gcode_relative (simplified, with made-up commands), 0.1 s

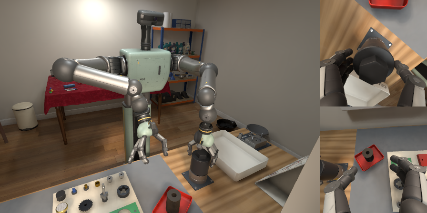R 628 -203 218, 67 3 -75, 4 -100 -1, 79, tips 0 -49 145, 23 47 147, 0 47 147, -23 102 129. L 647 41 140, 2 1 -100, -86 -52 -2, 98, tips 0 58 145, 23 -57 146, 0 -58 146, -23 -57 147. Base. Camera 1136 -472 710, -80 44 -42, 46 88 5

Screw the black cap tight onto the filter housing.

T1 G91 G1 X0.0 Y0.0 Z0.0 A0.0 B0.0 C0.0 S79.6
T2 G91 G1 X0.0 Y0.0 Z0.0 A0.0 B0.0 C0.0 S93.8
T2 M100 (thumb) 0.0 -4.2 0.0
T2 M100 (index) 0.0 4.2 0.1
T2 M100 (middle) 0.0 3.6 0.0
T2 M100 (ring) 0.0 4.3 0.1
